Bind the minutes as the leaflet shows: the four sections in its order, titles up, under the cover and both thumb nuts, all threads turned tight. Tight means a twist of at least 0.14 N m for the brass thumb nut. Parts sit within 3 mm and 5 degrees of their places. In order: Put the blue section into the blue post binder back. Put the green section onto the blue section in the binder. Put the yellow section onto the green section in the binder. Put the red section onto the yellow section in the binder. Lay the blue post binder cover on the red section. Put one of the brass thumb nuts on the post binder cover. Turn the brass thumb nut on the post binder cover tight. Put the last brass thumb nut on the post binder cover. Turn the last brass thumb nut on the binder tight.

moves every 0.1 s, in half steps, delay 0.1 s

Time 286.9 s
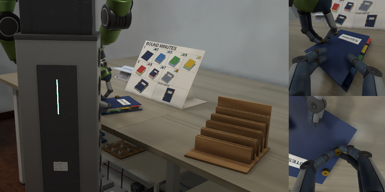C517 R453630695496600503416495554009t500487642i512512644m488513645e473530636 L455629669540536584586515452050t500534645i512467647m488467647e375537602

hold
R498500501500518500500 Lt500503501
R498500501500534500500
R498500501500554500500
R498500501500566500500
R498500501500574500500
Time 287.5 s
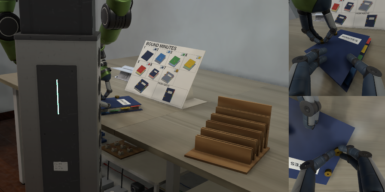C517 R452630695496600503430495571008t500487642i512512644m488513645e473529639 L455629669540536584586515452050t500534646i512467647m488467647e375537602

R498500501500578500500t500523488m500478489
R500500500500576500500
R500500500500570500500
R501500502500550500500
hold
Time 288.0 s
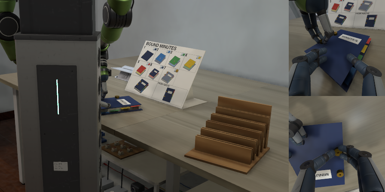C517 R452630695498600504469495595008t500487642i512512644m488513645e475528641 L455629669540536584586515452050t500534646i512467647m488467647e375537602

hold
hold
hold
hold
R501500502500518500500
R501500502500534500500
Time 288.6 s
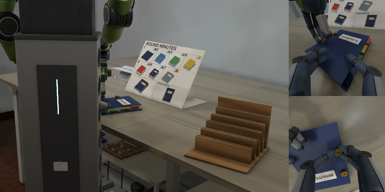C517 R452630695499600504474495596008t500487642i512512644m488513645e475528641 L455629669540536584586515452050t500534646i512467647m488467647e375537602

R501500502500554500500
R501500502500566500500
R501500502502576499500
R501500502502578499500
R503502501502578499500m500476488 Lt500503500
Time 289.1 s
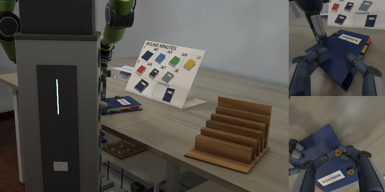C517 R452630695501600504510495599008t500487642i512511644m488514645e477529640 L455629669540536584586515452050t500534646i512467647m488467647e375537602

R503502501501570502500
R503502501500552500500
Lt500503500
Ri500486493m500473487
Rt500521489i500487493m500476489
